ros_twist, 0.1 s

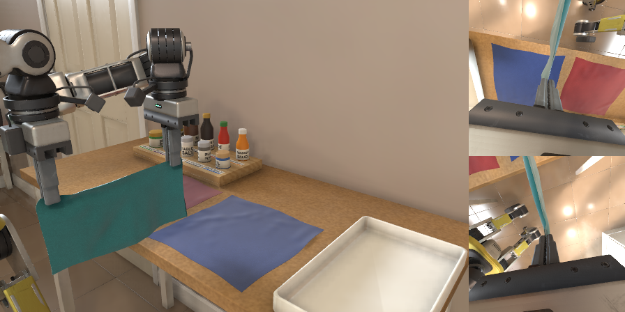R 357 60 182, 0 0 -100, 98 -20 0, 2. L 402 285 182, 0 0 -100, -98 20 0, 2. Base. Camera 880 -218 426, -52 78 -33, 83 55 0

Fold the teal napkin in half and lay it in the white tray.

right_twist: {linear: {x: 0.000, y: 0.006, z: 0.000}, angular: {x: 0.00, y: 0.00, z: 0.00}}
right_gripper: {position: 0.001}
left_twist: {linear: {x: 0.000, y: 0.000, z: 0.000}, angular: {x: 0.00, y: 0.00, z: 0.00}}
left_gripper: {position: 0.000}
cmd_vel: {linear: {x: -0.025, y: -0.001}, angular: {z: -0.29}}
